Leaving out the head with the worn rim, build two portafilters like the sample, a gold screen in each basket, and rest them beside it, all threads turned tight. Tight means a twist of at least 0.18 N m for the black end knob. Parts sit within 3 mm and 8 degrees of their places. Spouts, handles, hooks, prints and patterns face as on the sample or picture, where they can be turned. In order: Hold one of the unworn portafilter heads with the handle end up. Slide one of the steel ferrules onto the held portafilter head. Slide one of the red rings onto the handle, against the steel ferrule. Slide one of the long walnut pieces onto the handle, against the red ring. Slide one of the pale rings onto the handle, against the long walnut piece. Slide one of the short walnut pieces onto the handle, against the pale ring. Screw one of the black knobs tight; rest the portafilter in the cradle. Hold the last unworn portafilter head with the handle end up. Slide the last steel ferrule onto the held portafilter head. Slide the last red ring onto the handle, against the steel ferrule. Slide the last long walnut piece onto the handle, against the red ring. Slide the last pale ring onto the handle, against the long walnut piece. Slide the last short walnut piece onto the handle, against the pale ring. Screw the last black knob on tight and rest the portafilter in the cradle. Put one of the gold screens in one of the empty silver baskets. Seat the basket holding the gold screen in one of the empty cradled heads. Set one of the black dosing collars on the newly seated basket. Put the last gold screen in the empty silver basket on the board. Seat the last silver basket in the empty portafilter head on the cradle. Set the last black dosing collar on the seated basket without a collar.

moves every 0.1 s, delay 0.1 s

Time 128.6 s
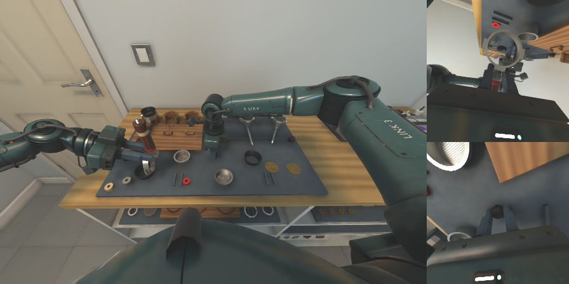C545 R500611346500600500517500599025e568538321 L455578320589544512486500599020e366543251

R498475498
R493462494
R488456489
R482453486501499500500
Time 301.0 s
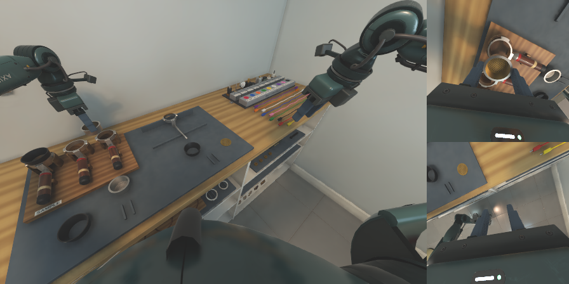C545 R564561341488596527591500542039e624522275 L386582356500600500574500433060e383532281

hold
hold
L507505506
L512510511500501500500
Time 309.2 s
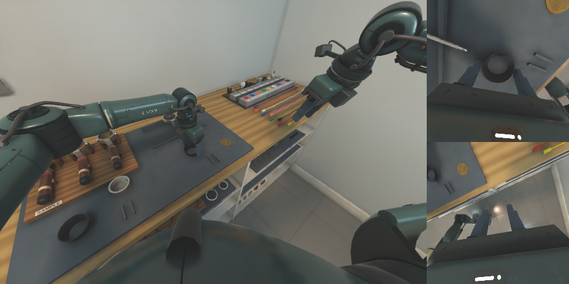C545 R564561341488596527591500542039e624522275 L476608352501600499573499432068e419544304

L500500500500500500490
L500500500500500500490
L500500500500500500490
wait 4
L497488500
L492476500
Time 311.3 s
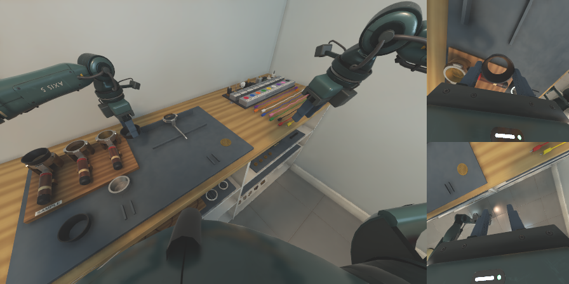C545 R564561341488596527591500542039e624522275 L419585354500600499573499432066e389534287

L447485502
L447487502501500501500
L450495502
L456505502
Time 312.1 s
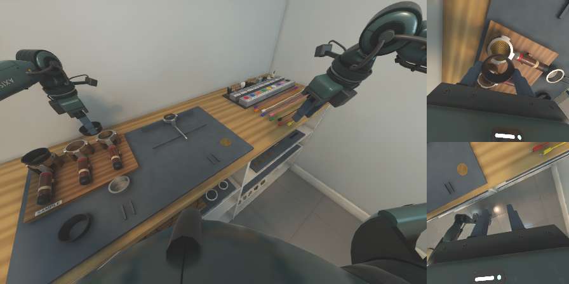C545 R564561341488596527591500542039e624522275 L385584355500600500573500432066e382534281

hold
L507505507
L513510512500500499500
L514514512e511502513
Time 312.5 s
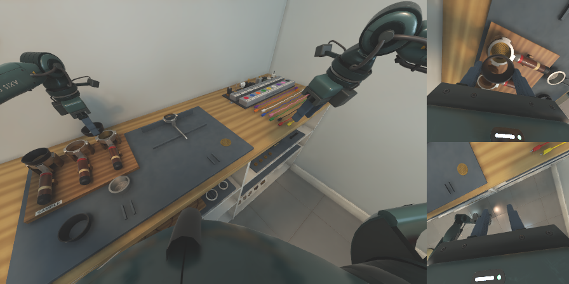C545 R564561341488596527591500542039e624522275 L387586357500600500573500432066e383535282

L509513508
L504510504500500500500
L501509501
L500507501
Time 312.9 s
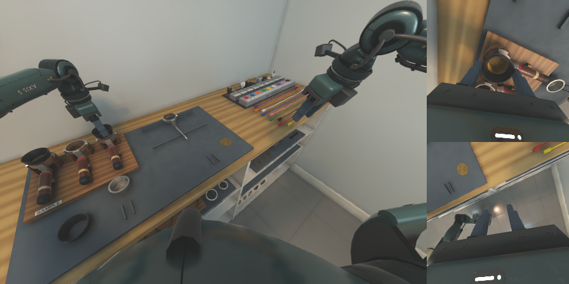C545 R564561341488596527591500542039e624522275 L390591360500600500573500432066e386536285

L500506500
hold
hold
hold
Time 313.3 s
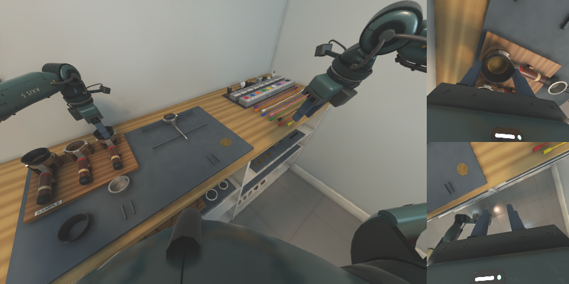C545 R564561341488596527591500542039e624522275 L390593360500600500573500432066e386537285

L500500500500500500513
hold
hold
hold
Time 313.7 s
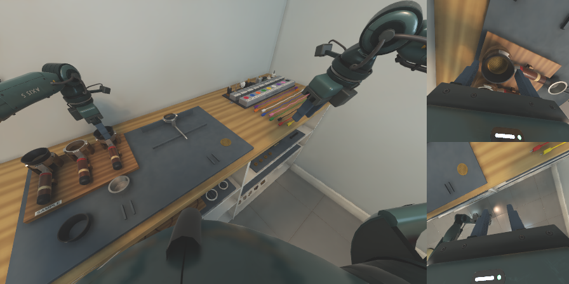C545 R564561341488596527591500542039e624522275 L390593360500600500573500432079e386537285

R495504503499500500523 L500494500
R486511507498500499500 L500484499
R475519513496499498500 L503475492502497499460
R465526518495499497500 L508471480504491498500
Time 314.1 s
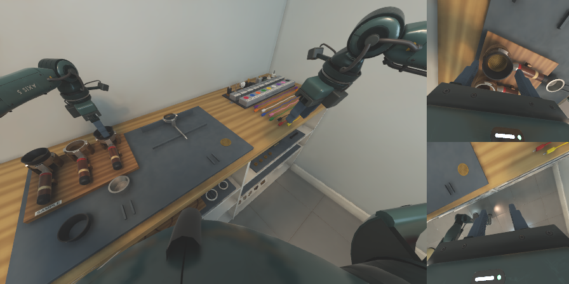C545 R560564343489596525591500542052e622521278 L390589360500600500573500432079e386536285

R459530521494499497500 L512472469506487497500
R458531521494499497500 L514475464507485496500
R458531521494499497500e457493542 L515477463507484496500
R458531522494499497500e453497540 L515477463507484496500
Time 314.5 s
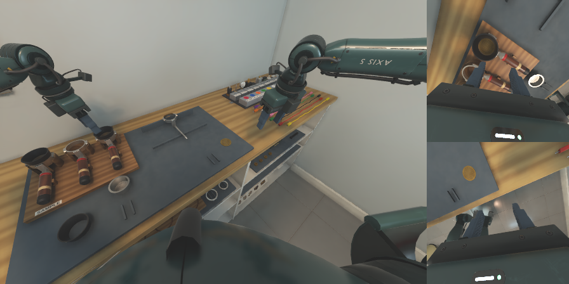C545 R543577351493599515590500544062e609515295 L395577347503599510585503447048e376532272

R458531522494499498500 L515477463507484496500
R458531522494499498500 L514477462507484496500
R459529521495499498500 L514478464506485496500
R461528520495499497500 L513480467506486496500
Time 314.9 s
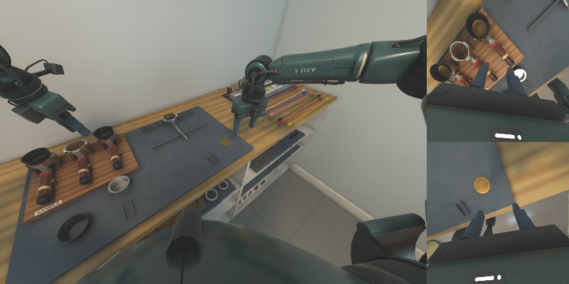C545 R526590360497600506589500545062e588517311 L401568332504597522595503468039e368532256

R467524517496500498500 L511484473505488497500
R476517512497500499500 L507488480503491497500
R486509508498500499500 L505492488501495498500
R494504504
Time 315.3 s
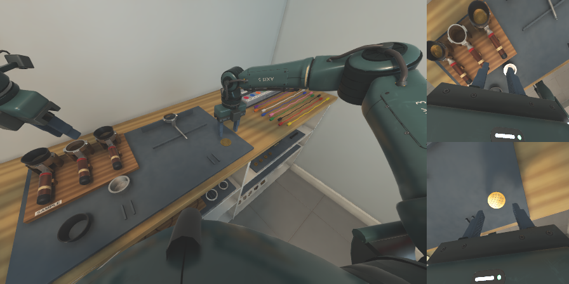C545 R514599367500600500589500545062e571524319 L405561321505596529599500483039e365532245

L501500499500500500500
hold
hold
R501509499
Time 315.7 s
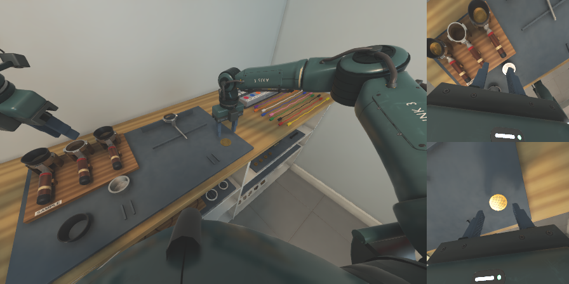C545 R513599367500600500589500545062e568525320 L405561321505595529599500484039e365532244

R501519499
R501523499500499501500
R501520499 L500500500
R501517499
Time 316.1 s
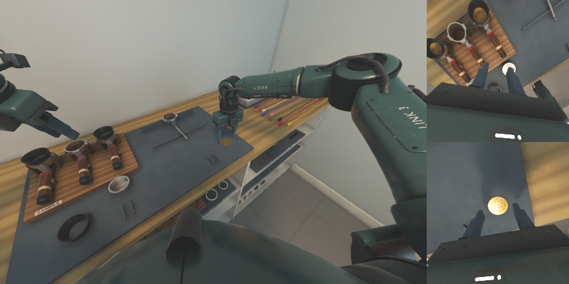C545 R514606367500600500589500546062e568528320 L405561321505596529599500484039e365532244

R500514500
R499508500
hold
hold
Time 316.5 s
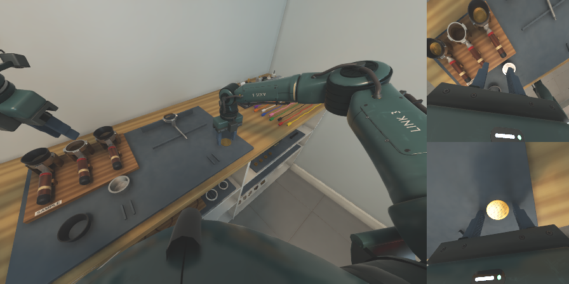C545 R514611367499600500589501546062e568531321 L405561321505596529599500484039e365532244

hold
R501500500
R501502500
R500503500
R500503500
R500503501
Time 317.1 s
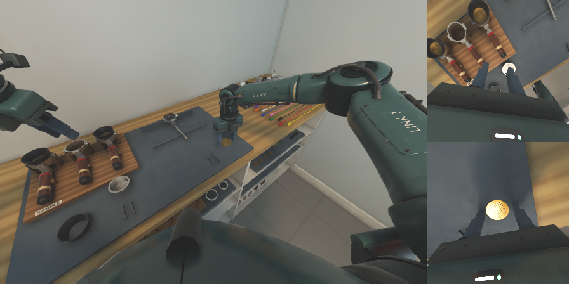C545 R514612367499600500589501546062e568531321 L405561321505596529599500484039e365532244

R500503500
R500500500
hold
hold
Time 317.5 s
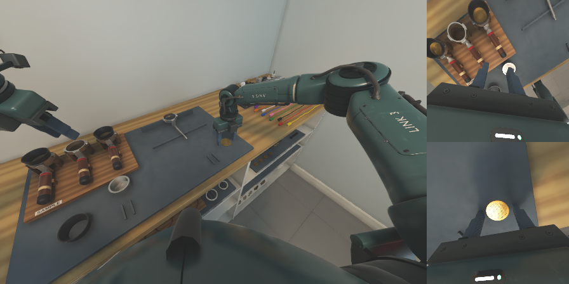C545 R514612367500600500589500546062e568531321 L405561321505596529599500484039e365532244

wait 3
R500500500500500500460
R500500500500500500460
R500500500500500500460
R500500500501500500460
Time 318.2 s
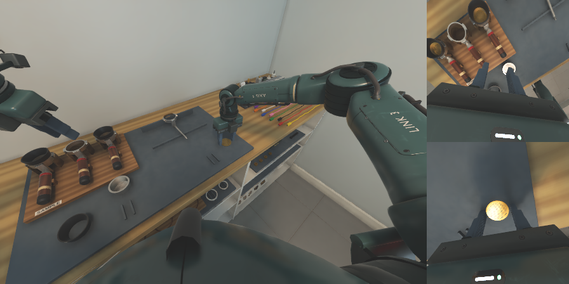C545 R514612367499600500589500546049e568531321 L405561321505596529599500484039e365532244

R500500500500500500490
R500500500500500500490
R499500500500500500490
hold
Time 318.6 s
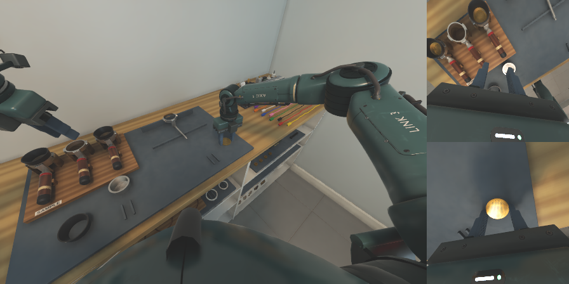C545 R514612367500600500589500546046e568531321 L405561321505596529599500484039e365532244

hold
hold
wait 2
R500490500
R500478500
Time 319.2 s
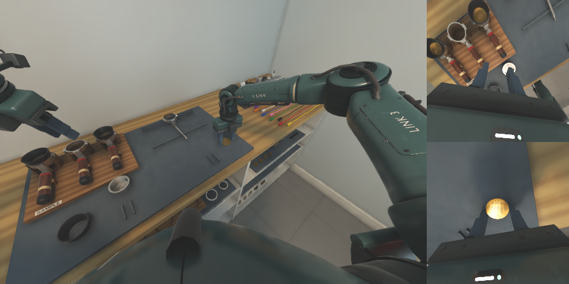C545 R514612367500600500589500546046e568531321 L405561321505596529599500484039e365532244

R500464500
R500457500
R501452500
R501453500
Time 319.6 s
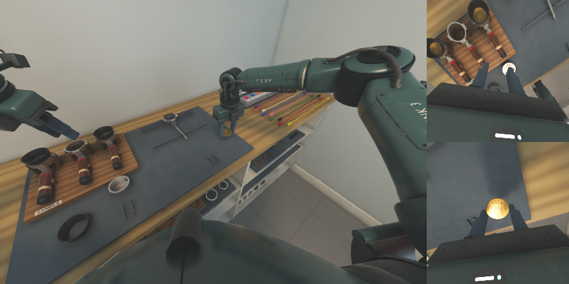C545 R514596367499600501589500546046e570525320 L405561321505596529599500484039e365532244

R500456500
R500462500
R500471499
R500480500
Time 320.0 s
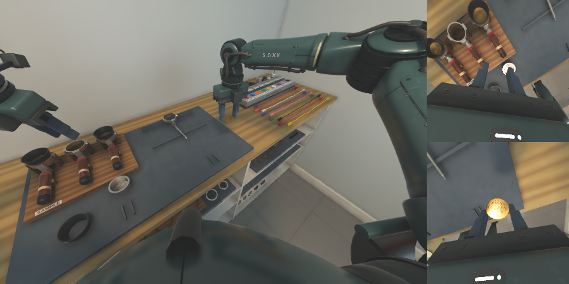C545 R514579367499600500589500546046e570517318 L405561321505596529599500484039e365532244

R499490500
hold
R500500500
hold
B500500501
B500501508
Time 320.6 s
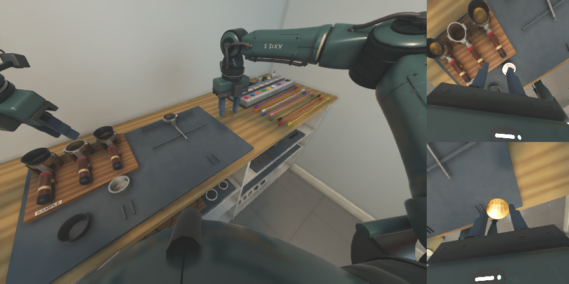C545 R514575367499600500589500546046e570515317 L405561321505596529599500484039e365532244

B499504521
B497507536
B496510550
B495512561
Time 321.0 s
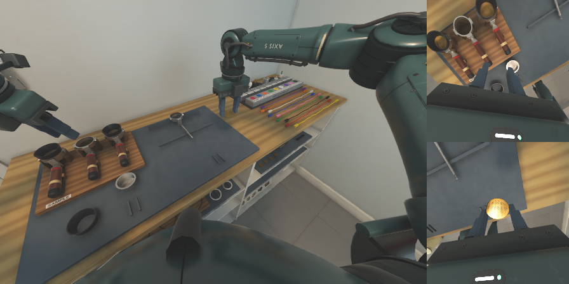C545 R514575367499600500589501546046e570515317 L405561321504596529599500484039e364532244

B495513569
B495514574
B495514576
B494514574
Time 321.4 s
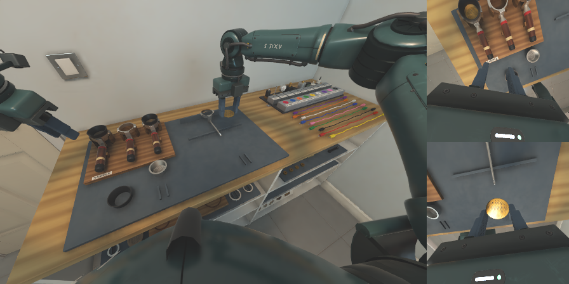C545 R514575367499600500589500546046e570515317 L405561321505596529599500484039e365532244

B495512568
B496511560
B497509549
B497507535
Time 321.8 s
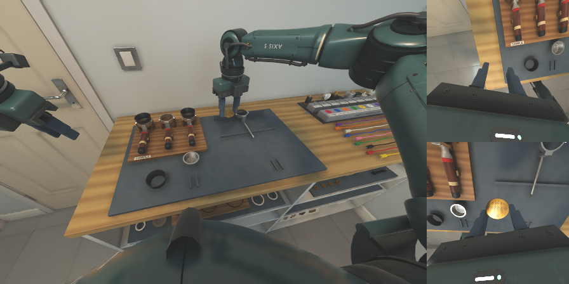C545 R514575367500600500589500546046e570515317 L405561321505595529599500484039e365532244

B498504519
B500502509
B501502512
B501504526
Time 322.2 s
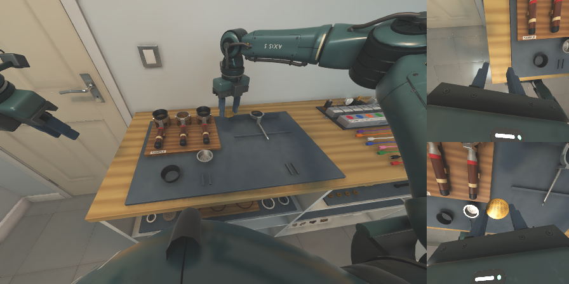C545 R514575367500600500589500546046e570515317 L405561321505595529599500483039e365532245

B501508542
B502511555
B502513565
B502514572
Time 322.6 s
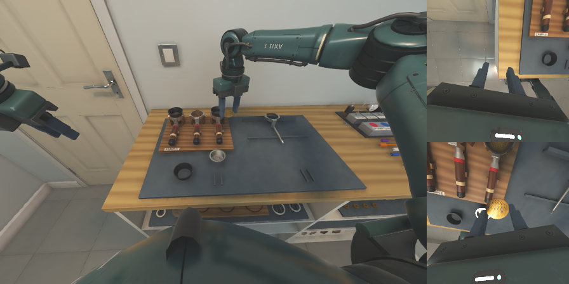C545 R514575367499600500589501546046e570515317 L405561321504596529599500484039e365532244

B502515575
B502515575
B502514572
B502512565
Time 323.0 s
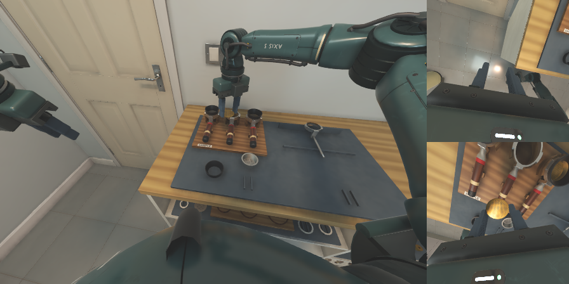C545 R514575367499600500589500546046e570515317 L405561321505595529599500484039e365532244

B502511556
B501508543
B501506529
B500503514
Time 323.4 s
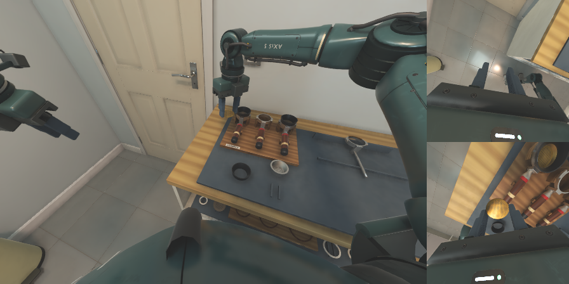C545 R514575367500600500589500546046e570515317 L405561321505595529599500483039e365532244

hold
hold
hold
hold
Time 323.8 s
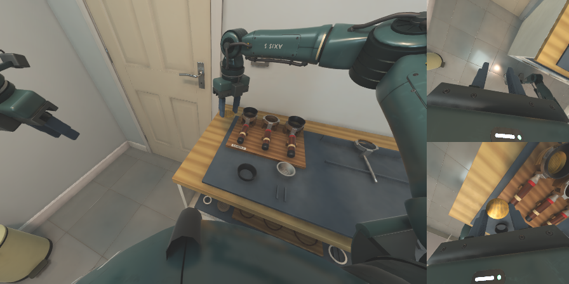C545 R514575367499600500589500546046e570515317 L405561321505595529599500483039e365532244

hold
R504489497
R509481492
R521490481
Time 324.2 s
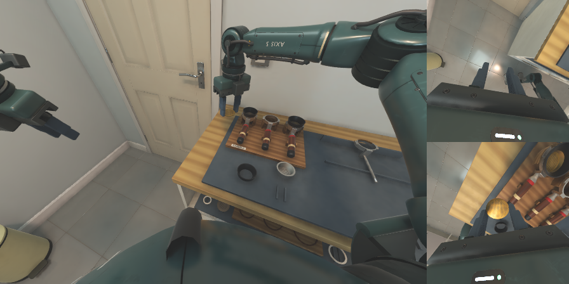C545 R515572366499600500589500546046e571514316 L405561321505596529599500484039e365532244

R534508471
R541519467
R541522466
R539522465
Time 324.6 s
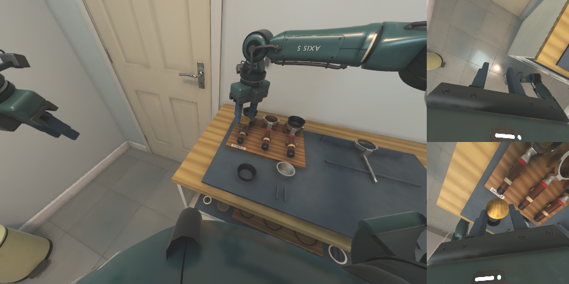C545 R528576354499600501589501546046e586513311 L405561321505596529599500483039e364532244

R540522465
R540522466499500499500e540511472
R540522466e538512469
R539522466
